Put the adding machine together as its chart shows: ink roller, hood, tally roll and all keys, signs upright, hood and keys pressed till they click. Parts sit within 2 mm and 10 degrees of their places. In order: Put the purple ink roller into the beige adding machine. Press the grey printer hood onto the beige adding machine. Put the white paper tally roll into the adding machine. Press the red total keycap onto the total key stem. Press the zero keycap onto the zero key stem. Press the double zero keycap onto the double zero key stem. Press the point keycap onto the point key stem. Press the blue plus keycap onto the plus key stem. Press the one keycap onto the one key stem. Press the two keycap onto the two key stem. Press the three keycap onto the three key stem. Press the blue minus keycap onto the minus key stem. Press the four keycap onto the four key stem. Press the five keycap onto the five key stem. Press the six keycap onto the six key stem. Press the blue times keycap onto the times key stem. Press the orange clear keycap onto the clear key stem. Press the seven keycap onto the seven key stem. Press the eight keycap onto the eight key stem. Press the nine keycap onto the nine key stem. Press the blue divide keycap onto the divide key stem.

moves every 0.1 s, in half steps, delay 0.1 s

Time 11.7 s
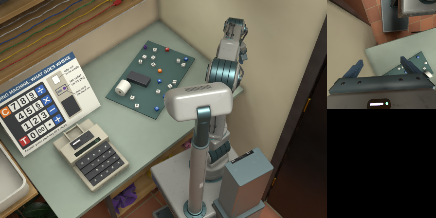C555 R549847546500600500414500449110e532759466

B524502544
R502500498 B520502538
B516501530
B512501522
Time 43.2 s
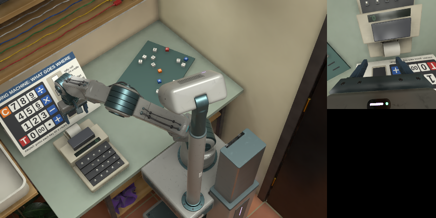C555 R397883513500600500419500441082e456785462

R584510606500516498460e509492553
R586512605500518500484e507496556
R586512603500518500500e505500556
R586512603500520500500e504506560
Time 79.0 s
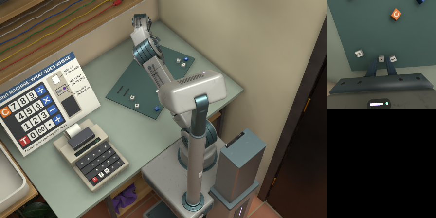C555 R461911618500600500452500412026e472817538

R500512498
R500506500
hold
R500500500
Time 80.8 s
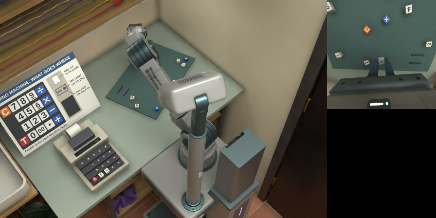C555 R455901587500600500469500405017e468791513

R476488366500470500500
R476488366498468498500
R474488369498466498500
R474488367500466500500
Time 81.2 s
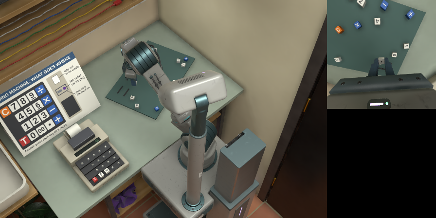C555 R450898558500600500491500400017e472778496

R476486366500466500500
R476486368498464500500
R474488369498464498500e529470431
R476488368500466498500e528474433
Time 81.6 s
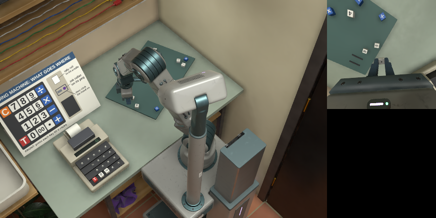C555 R445895530500600500518500402017e479770480

R474488367500466500500e533476440
R476488368498468500500e535480448
R476488368498468500500e531484451
R474486369498470500500
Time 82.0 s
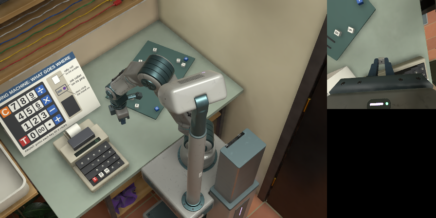C555 R440893501500600500541500409017e486765468

R474486369500472500500
R476490368500476500500
R476500370498478500500
R479510382498482500500
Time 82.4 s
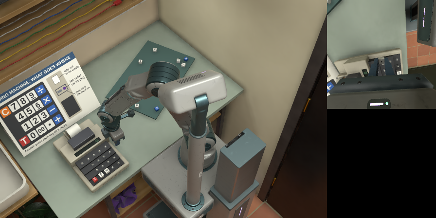C555 R434891473500600501559501419017e489764460

R484526418498488500500
R491536455498494500500
R497526484
R500510498
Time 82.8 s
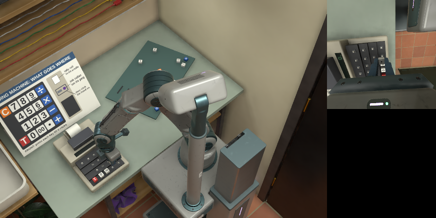C555 R432896458500600500565500424017e484767455

R500500502500500500500
hold
hold
hold
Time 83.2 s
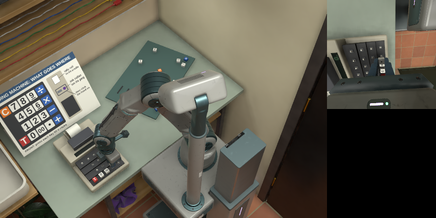C555 R432897458500600500565500424017e484767455

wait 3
R500512500
R500522500
R500526502
R500524502
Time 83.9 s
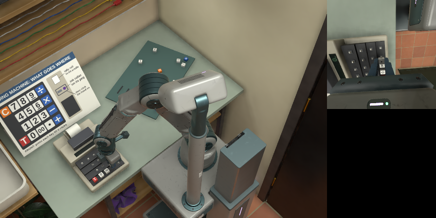C555 R432899458500600500565500424017e482768455

R500520500
R500516500
R500514500
R500514500
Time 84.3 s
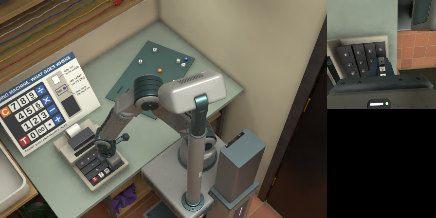C555 R432904458500600500565500424017e477770454

R500514500
R500514500
R500516500
R500514500
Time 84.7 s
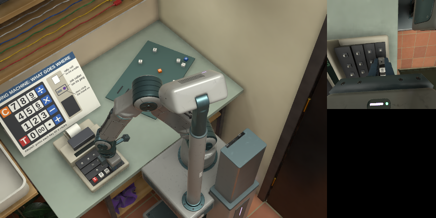C555 R432905458500600500565500424017e477770454

R500506500
R500498500
hold
R500496500
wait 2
R500500500
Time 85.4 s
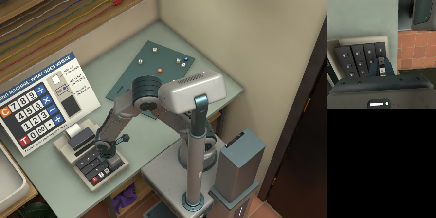C555 R432905458500600500565500424017e477770454

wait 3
R500500500500500500510
R500500500500500500505
hold
hold
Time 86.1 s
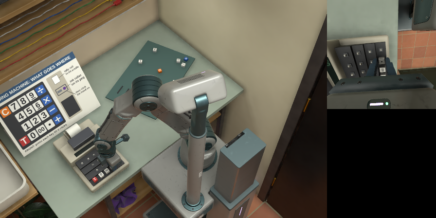C555 R432905458500600500565500424022e477770454

R503490504
R506462509500502500500
R516444529500506500500
R535446564500512500500
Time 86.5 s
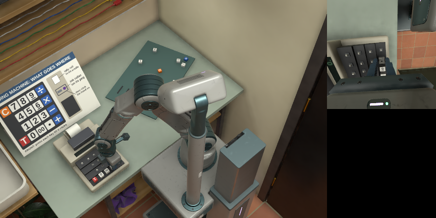C555 R432899459500600500564500423022e484767457

R552464596500518500506
R559486613500522500500
R562504616500526500500
R562510618500528500500
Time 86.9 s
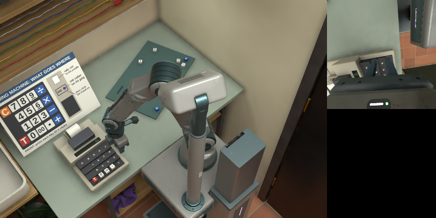C555 R443893480500600499553500415028e493763466

R564510618502530500500
R566510617502532498500
R562510618502534498500e487508535
R562512618502534500500e481512540
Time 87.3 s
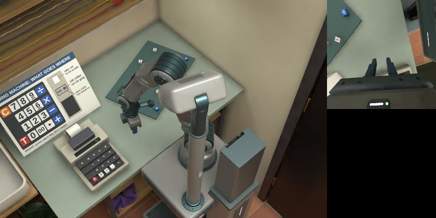C555 R455895501500600499535500406028e494763472

R562510618502536500500
R564510620502538500500
R562510620500538500500
R562510618500536500500
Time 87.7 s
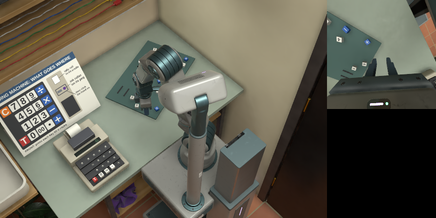C555 R470898530500600500505500400028e489767487

R564510618502536500500
R564510616502536498500e479534571
R562510616502536498500e480538573
R562510618500534500500e489542578
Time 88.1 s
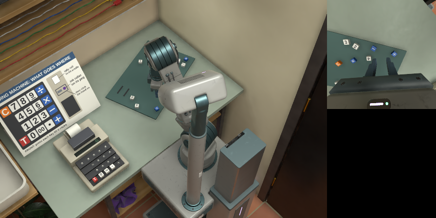C555 R483900555500600499478500402028e485774502

R564510618500534500500e496546580
R564510618502532500500e502550581
R562510616502530500500e506552580
R564510616502528500500e512558581
